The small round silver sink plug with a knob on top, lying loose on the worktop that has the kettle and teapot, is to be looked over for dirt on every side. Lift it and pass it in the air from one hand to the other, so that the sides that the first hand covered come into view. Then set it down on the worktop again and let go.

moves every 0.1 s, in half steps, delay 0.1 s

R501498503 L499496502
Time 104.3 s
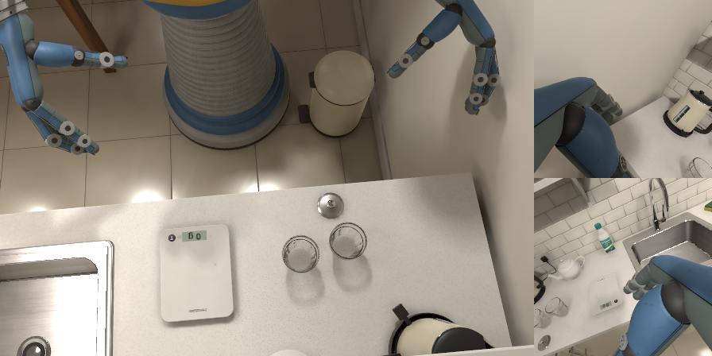C572 R410706354575566492467526410154t526483696i537667699m507668700r478668694e296604453 L586723371462563432410493544154t526517696i537333699m507332700r478331694e533591445

Ri499500500m500497500
Ri496500500m500469498r500484502
Ri493500499m501430477r500434490
R498496503i491500499m503414440r502406454
Rm503438433r504420417
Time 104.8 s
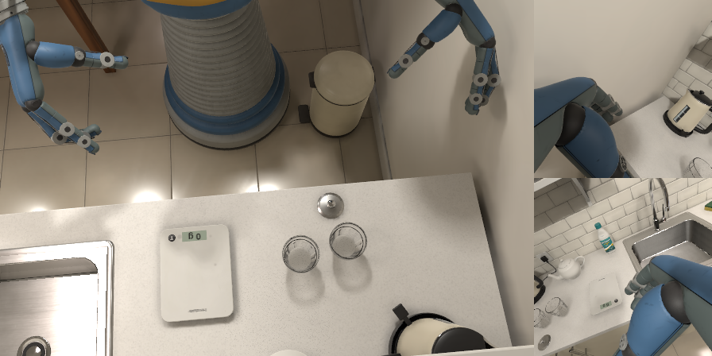C572 R411707354575566492467527410123t526483696i530667698m508596674r478601681e296604453 L586723371462563432410492544154t526517696i537333699m507332700r478331694e532590445

Rm503474452r504464426 L499498504
Rm501494481
Rm500498490
Rm500500493
hold
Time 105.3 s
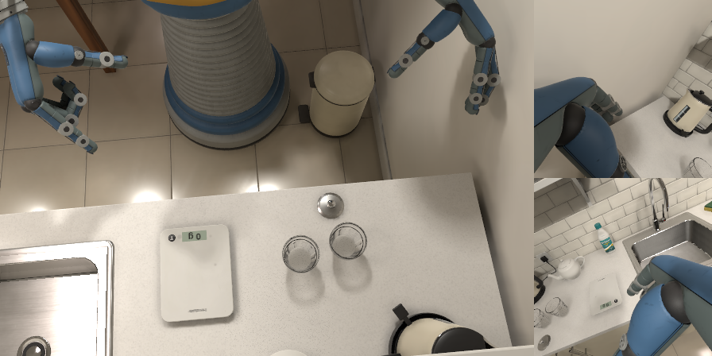C572 R410706354574566492467526410110t526482696i527667697m510569622r482565607e296604453 L586723372462563432410492544154t526517696i537333699m507332700r478331694e533591445

Li499500500m500503500
Li496500500m500531498r500517502
Li493500499m501569477r500566490
Li492500499m503586440r502593454
Li494500499m503562433r504579417
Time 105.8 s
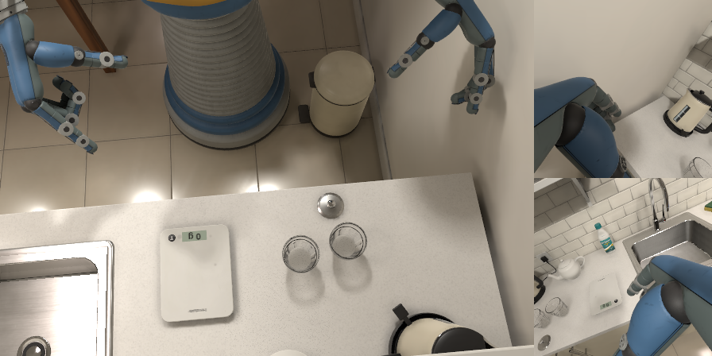C572 R410706354574566492467526410110t526482696i527667697m511570620r482565607e296604453 L586723372461563432410492544123t526517696i530333698m508404674r478399681e533591445

Lm503526452r504536427
Lm501506481r502507460
Lm500502490
Lm500500493r500500497
hold
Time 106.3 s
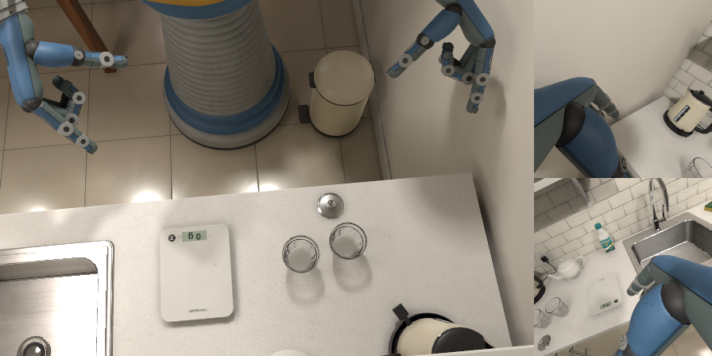C572 R410706354575566492467526410110t526482696i527667697m511570620r482565607e296604453 L586723372462563432410492544110t526518696i527334697m510430622r482435607e533591445

Rt500508502i500484502 L489498495t500492502i499517503
Rt500511502i500481502 L471500483501500498500t500488502i499520503
Rt500510501i500484501 L444502468502502497500i500517501
Rt500512500i500488500 L426506456503502495500t500488500i500511500e417518466
Rt500510500i500487500 L411514446504504493500t500490500i500510500e397526460
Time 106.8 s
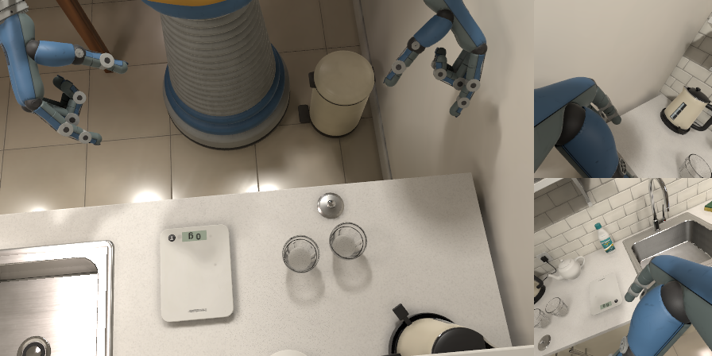C572 R411706354574566492466526410086t527496698i527646700m511570620r482565607e296604453 L578724366462564433411493544086t527504698i527355700m511430620r482435607e524591442

Rt500511500i500487500 L402524438506504492500t500490500i500512500
Rt500511500i500488500 L400534434507504490500t500490500i500511500
Rt500511500i500495500 L403544433508504488500t500490500i500511500e403544462
Rt500510500i500495500 L410556436507504490500t500490500i500512500e443540467
Rt500510500 L419568437507504490500t500491500i500512500e486538467
